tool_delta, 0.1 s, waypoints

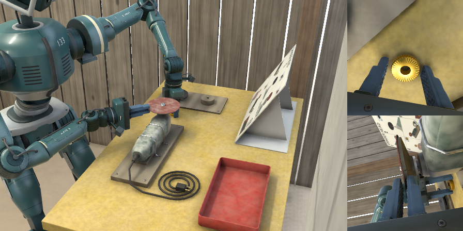R -98 729 1334, 90 1 43, -1 100 0, 8. L 2 845 1523, -1 100 -1, 32 0 -95, 50. Base. Camera 858, 0 49 87, 100 0 0

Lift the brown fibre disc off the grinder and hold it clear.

R500500499500501500492 L499501471500500500540 B500500500
